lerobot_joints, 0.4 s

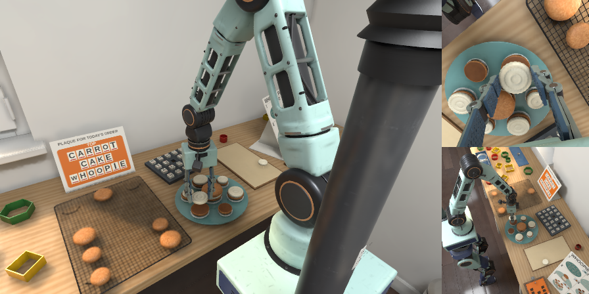R joints 1 23 4 130 -5 27 28, 392 18 93, 1 -1 -100, 35 94 0, 54. Torso joints 426. Base. Camera -157 360 647, 69 -53 -50, -59 -80 3
{"j1.pos": 0.6, "j2.pos": 22.7, "j3.pos": 4.2, "j4.pos": 130.3, "j5.pos": -4.7, "j6.pos": 26.6, "j7.pos": 27.9, "grip.pos": 39, "t1.pos": 425.6, "forward.pos": 0.0, "left.pos": 0.0, "turn_left.pos": 0.0}

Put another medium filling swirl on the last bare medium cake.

{"j1.pos": 1.8, "j2.pos": 23.3, "j3.pos": 4.8, "j4.pos": 130.3, "j5.pos": -3.9, "j6.pos": 25.9, "j7.pos": 26.5, "grip.pos": 38, "t1.pos": 425.6, "forward.pos": 0.0, "left.pos": -0.1, "turn_left.pos": 0.0}
